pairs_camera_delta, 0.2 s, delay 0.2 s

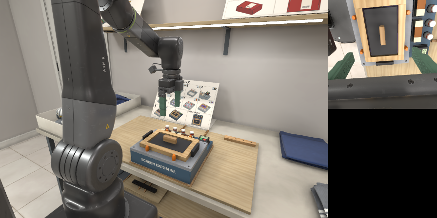R 27 -4 690, 0 94 34, 49 -30 82, 110. Base. Camera 1286, 0 -94 -34

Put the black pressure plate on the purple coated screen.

done
